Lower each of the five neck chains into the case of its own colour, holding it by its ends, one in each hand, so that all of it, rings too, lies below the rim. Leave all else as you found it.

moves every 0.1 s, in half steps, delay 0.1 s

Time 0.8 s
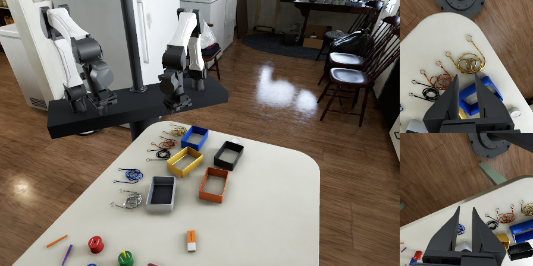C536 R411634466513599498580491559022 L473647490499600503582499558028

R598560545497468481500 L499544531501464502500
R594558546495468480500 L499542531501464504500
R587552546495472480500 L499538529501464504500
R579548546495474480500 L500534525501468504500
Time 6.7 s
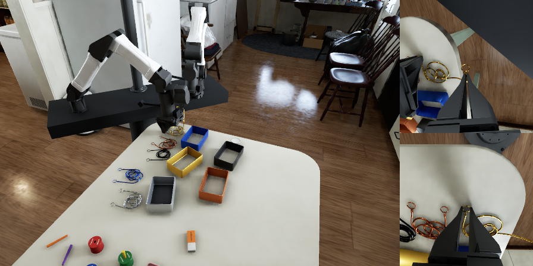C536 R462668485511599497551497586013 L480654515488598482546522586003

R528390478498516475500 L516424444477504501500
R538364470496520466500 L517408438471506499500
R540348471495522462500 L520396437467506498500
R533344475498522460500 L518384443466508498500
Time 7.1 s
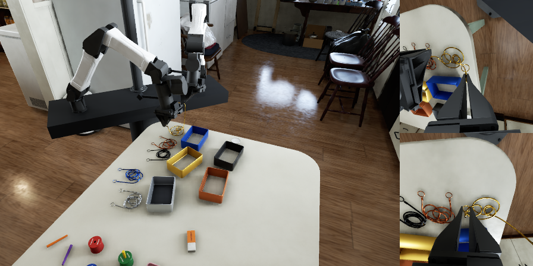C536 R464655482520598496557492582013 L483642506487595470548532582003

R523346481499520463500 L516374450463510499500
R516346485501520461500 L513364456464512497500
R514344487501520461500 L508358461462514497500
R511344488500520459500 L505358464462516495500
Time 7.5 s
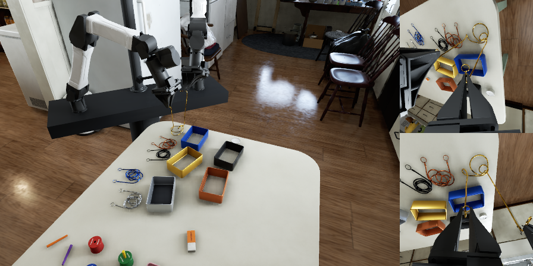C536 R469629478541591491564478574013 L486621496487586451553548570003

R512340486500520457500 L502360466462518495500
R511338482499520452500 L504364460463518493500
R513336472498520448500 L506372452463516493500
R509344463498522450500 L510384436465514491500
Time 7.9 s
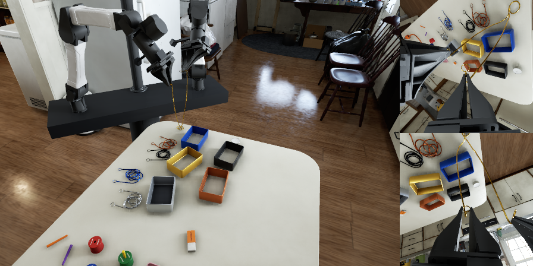C536 R472603476561578485565462566013 L486596489483573433561561551003

R508352451497524452500 L511396424466512489500
R511378433498528458500 L514412411468512488500
R515404413499530463500 L516428403472510489500
R516428401500532467500 L520448396476510488500
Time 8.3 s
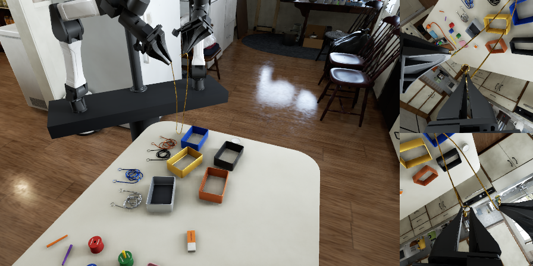C536 R474581467576559474562446557013 L488578476482559421568565533003

R517446391501532471500 L521464390481508487500
R518470385502532476500 L524480388483508487500
R517486383503530478500 L521488392484508490500
R514496392504526483500 L520496402484510490500
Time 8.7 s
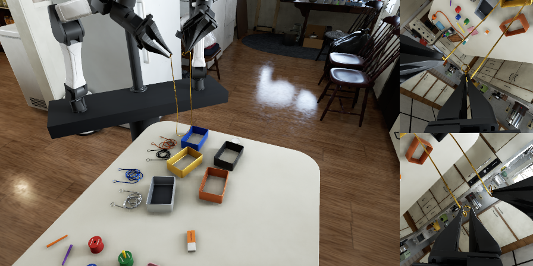C536 R476570449579545459561434544013 L491571457482551416575563522003

R514494402506524483500 L516498409486510490500
R512492418504520483500 L513500421486508490500
R511492431504516483500 L511498431486508490500
R512494445501512486500 L512498445488506491500
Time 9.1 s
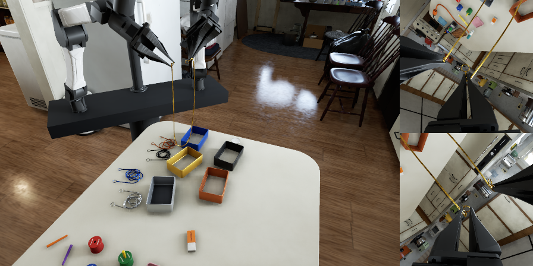C536 R479571432577540450560427532013 L494571441480546413579560513003

R513494458501508488500 L509494457491506494500
L507494471493504496500
R506496485
hold
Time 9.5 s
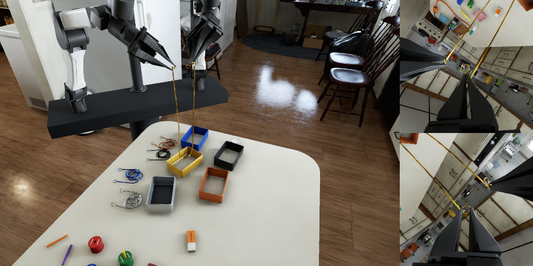C536 R480570426576536447557423528013 L495571434479543412582557508003

hold
hold
hold
hold
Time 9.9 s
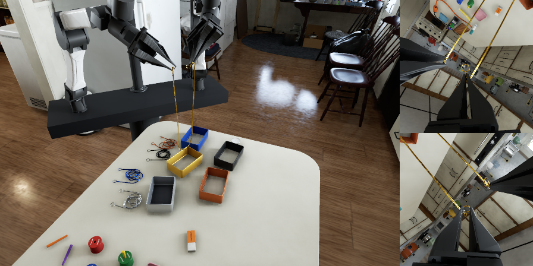C536 R480570426576536446557423528013 L495571434479542412582557508003

hold
hold
hold
hold
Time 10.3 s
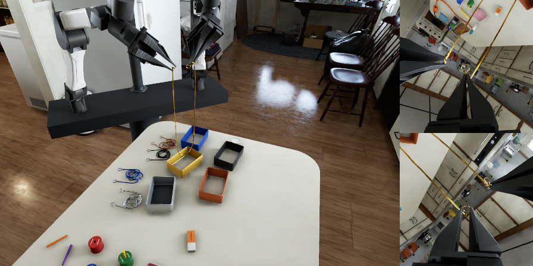C536 R480570426576536446557423528013 L495571434479542412582557508003

hold
hold
hold
hold
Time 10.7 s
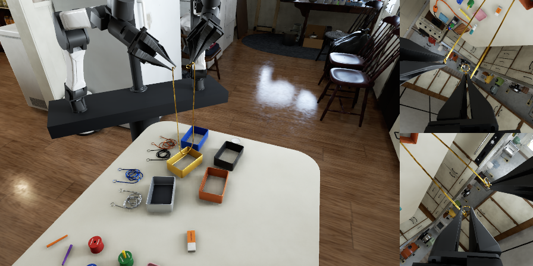C536 R480570426576536446557423528013 L495571434479542412582557508003

hold
hold
hold
hold
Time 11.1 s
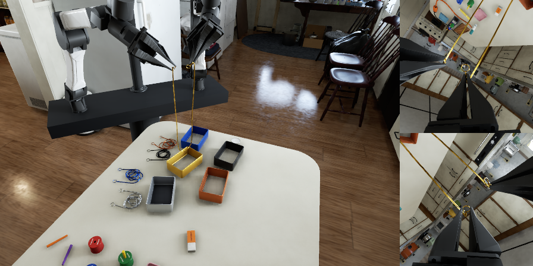C536 R480570426576536446557423528013 L495571434479542412582557508003

hold
hold
hold
hold
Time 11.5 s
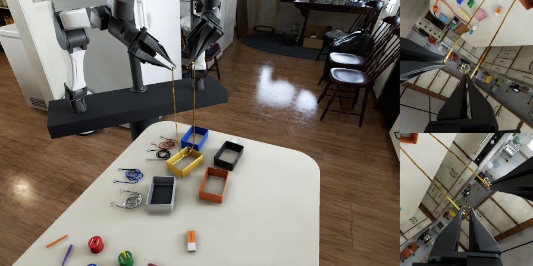C536 R480570426576536446557423528013 L495571434479542412582557508003

hold
hold
hold
hold
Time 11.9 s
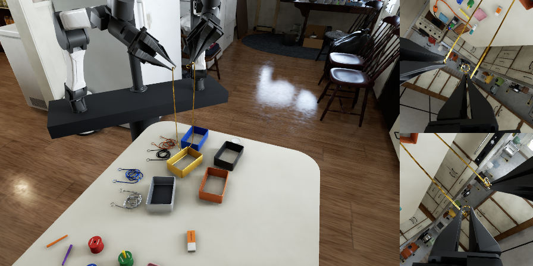C536 R480570426576536446557423528013 L495571434479542412582557508003

hold
hold
hold
hold
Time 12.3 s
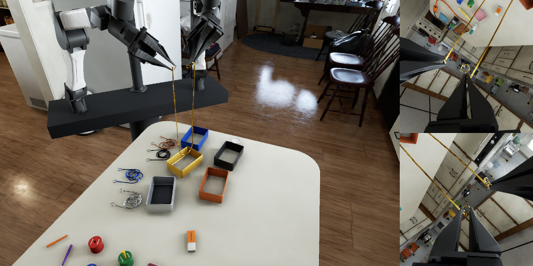C536 R480570426576536446557423528013 L495571434479542412582557508003

hold
hold
hold
hold
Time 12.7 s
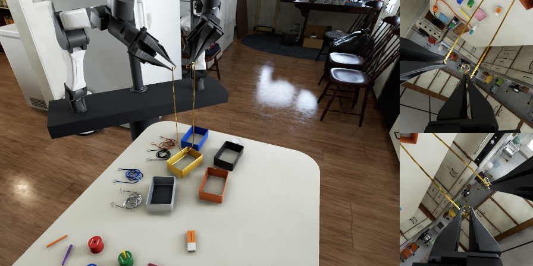C536 R480570426576536446557423528013 L495571434479542412582557508003

hold
hold
hold
hold
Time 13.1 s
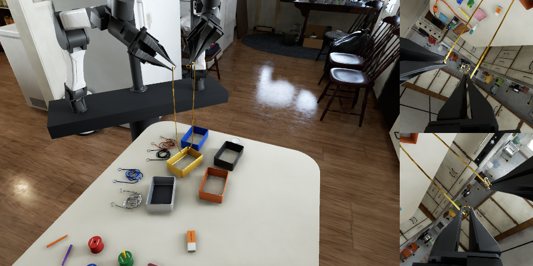C536 R480570426576536446557423528013 L495571434479542412582557508003

hold
hold
hold
hold
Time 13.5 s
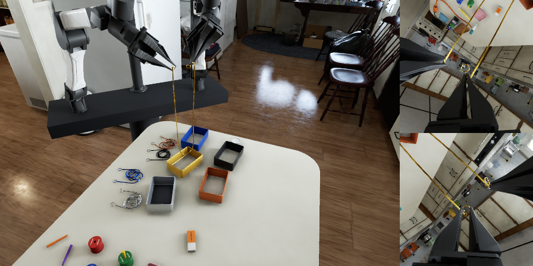C536 R480570426576536446557423528013 L495571434479542412582557508003

hold
hold
hold
hold
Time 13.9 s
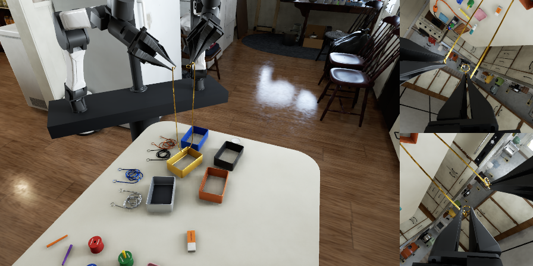C536 R480570426576536446557423528013 L495571434479542412582557508003

hold
hold
hold
hold
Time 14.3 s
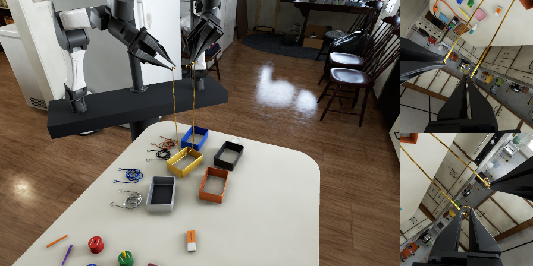C536 R480570426576536446557423528013 L495571434479542412582557508003

hold
hold
hold
hold
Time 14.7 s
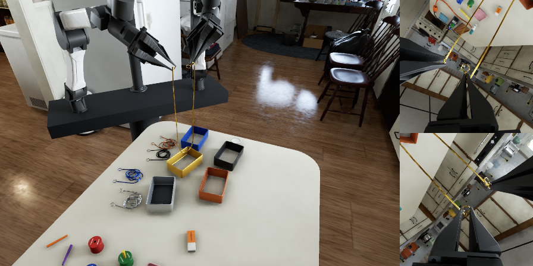C536 R480570426576536446557423528013 L495571434479542412582557508003

hold
hold
hold
hold
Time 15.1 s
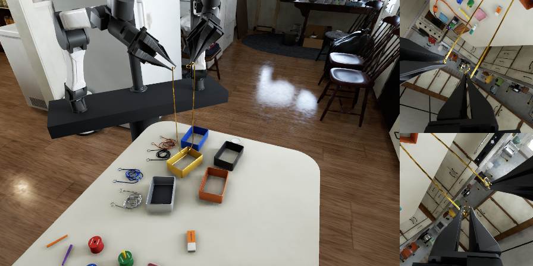C536 R480570426576536446557423528013 L495571434479542412582557508003

hold
hold
hold
hold
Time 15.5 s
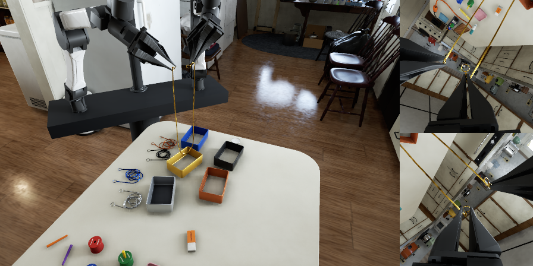C536 R480570426576536446557423528013 L495571434479542412582557508003

hold
hold
hold
hold
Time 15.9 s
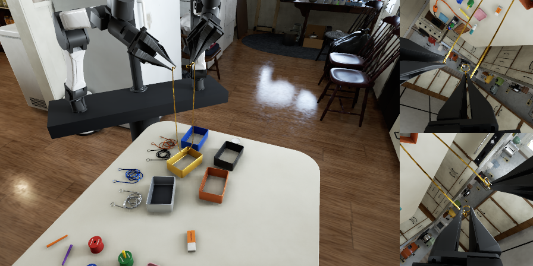C536 R480570426576536446557423528013 L495571434479542412582557508003

hold
hold
hold
hold
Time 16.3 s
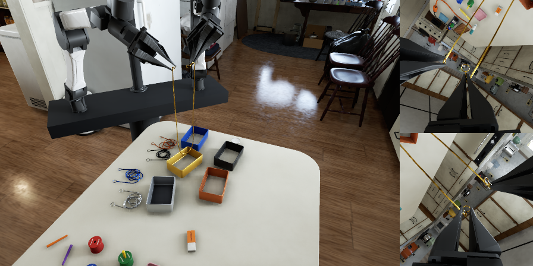C536 R480570426576536446557423528013 L495571434479542412582557508003

hold
hold
hold
hold
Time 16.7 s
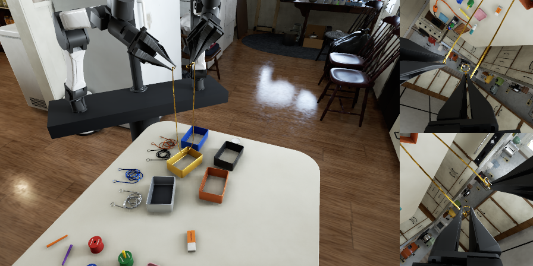C536 R480570426576536446557423528013 L495571434479542412582557508003

hold
hold
hold
hold
